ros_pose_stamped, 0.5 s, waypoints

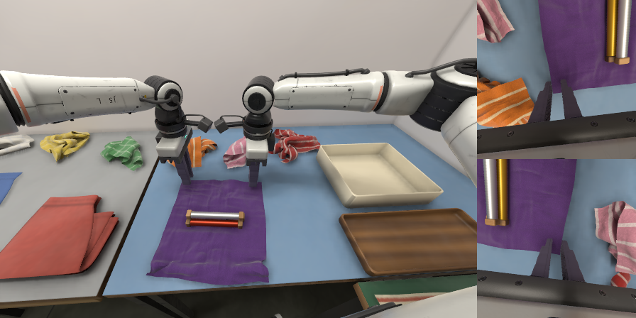R 476 -155 31, 0 0 -100, 96 -30 0, 18. L 537 37 30, 0 0 -100, -96 29 0, 19. Base. Head -15 42. Camera 151 -22 427, 72 -19 -67, -26 -97 0
right_pose: {position: {x: 0.4758, y: -0.1545, z: 0.0305}, orientation: {x: 0.805, y: 0.594, z: -0.001, w: 0.001}}
right_gripper: {position: 0.0183}
left_pose: {position: {x: 0.5367, y: 0.0367, z: 0.0301}, orientation: {x: -0.595, y: 0.803, z: 0.000, w: 0.001}}
left_gripper: {position: 0.0190}
base: {forward: 0.0000, left: 0.0000, turn_left: 0.000}
head: {pan: -0.263, tilt: 0.732}

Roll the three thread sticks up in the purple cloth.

right_pose: {position: {x: 0.4747, y: -0.1539, z: 0.0250}, orientation: {x: 0.805, y: 0.594, z: -0.001, w: 0.001}}
left_pose: {position: {x: 0.5339, y: 0.0385, z: 0.0249}, orientation: {x: -0.592, y: 0.806, z: -0.001, w: 0.001}}
base: {forward: 0.0000, left: -0.0001, turn_left: 0.000}
head: {pan: -0.264, tilt: 0.732}
